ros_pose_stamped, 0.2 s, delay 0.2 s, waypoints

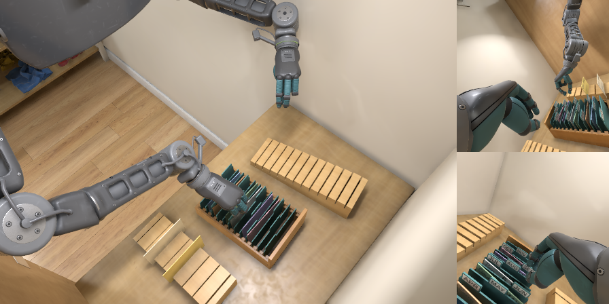R 410 17 178, 16 13 -98, 96 19 18, 9, tips 14 34 124, 23 59 125, 6 58 125, -10 40 66. L 331 287 292, 35 -37 -86, -60 62 -51, 8, tips 15 -35 124, 24 -58 125, 6 -58 125, -10 -40 66. Base. Camera 693 -222 1063, -40 33 -86, 71 70 -7
right_pose: {position: {x: 0.4099, y: 0.0166, z: 0.1778}, orientation: {x: 0.628, y: 0.771, z: 0.102, w: 0.022}}
right_gripper: {position: 0.0092}
right_thumb: {thumb_x: 0.0145, thumb_y: 0.0344, thumb_z: 0.1239}
right_index: {index_x: 0.0235, index_y: 0.0588, index_z: 0.1255}
right_middle: {middle_x: 0.0060, middle_y: 0.0585, middle_z: 0.1249}
right_ring: {ring_x: -0.0100, ring_y: 0.0402, ring_z: 0.0660}
left_pose: {position: {x: 0.3312, y: 0.2873, z: 0.2924}, orientation: {x: -0.363, y: 0.894, z: -0.247, w: 0.094}}
left_gripper: {position: 0.0081}
left_thumb: {thumb_x: 0.0148, thumb_y: -0.0353, thumb_z: 0.1241}
left_index: {index_x: 0.0239, index_y: -0.0583, index_z: 0.1250}
left_middle: {middle_x: 0.0064, middle_y: -0.0585, middle_z: 0.1250}
left_ring: {ring_x: -0.0098, ring_y: -0.0399, ring_z: 0.0657}
base: {forward: 0.0000, left: 0.0000, turn_left: 0.000}

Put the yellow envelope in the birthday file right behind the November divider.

right_pose: {position: {x: 0.3903, y: -0.0821, z: 0.1583}, orientation: {x: 0.672, y: 0.739, z: 0.044, w: 0.018}}
right_gripper: {position: 0.0089}
right_thumb: {thumb_x: 0.0147, thumb_y: 0.0350, thumb_z: 0.1244}
right_index: {index_x: 0.0234, index_y: 0.0588, index_z: 0.1255}
right_middle: {middle_x: 0.0059, middle_y: 0.0568, middle_z: 0.1247}
right_ring: {ring_x: -0.0099, ring_y: 0.0401, ring_z: 0.0654}
left_pose: {position: {x: 0.3312, y: 0.2872, z: 0.2926}, orientation: {x: -0.363, y: 0.894, z: -0.246, w: 0.094}}
left_thumb: {thumb_x: 0.0148, thumb_y: -0.0351, thumb_z: 0.1241}
left_index: {index_x: 0.0237, index_y: -0.0570, index_z: 0.1248}
left_middle: {middle_x: 0.0064, middle_y: -0.0580, middle_z: 0.1249}
left_ring: {ring_x: -0.0098, ring_y: -0.0399, ring_z: 0.0658}
base: {forward: -0.0002, left: 0.0000, turn_left: 0.000}
